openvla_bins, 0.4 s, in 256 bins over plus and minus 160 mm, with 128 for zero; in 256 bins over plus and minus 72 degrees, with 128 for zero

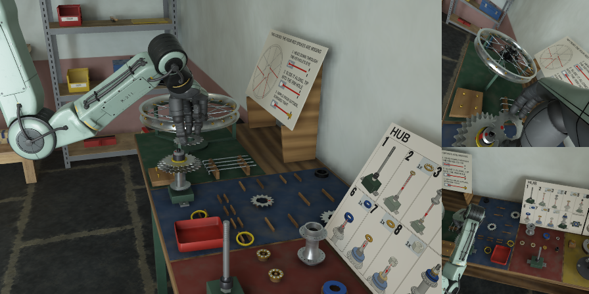R -86 -35 1143, 6 92 39, 28 -39 88, 52, tips 20 25 149, 31 94 150, 8 98 150, -13 51 67. Base. Camera 586, -1 -92 -38

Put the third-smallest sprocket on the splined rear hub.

112 146 130 128 121 125 83 128 128 128 128 128 128 128 128 128 128 128 128 128 128 128
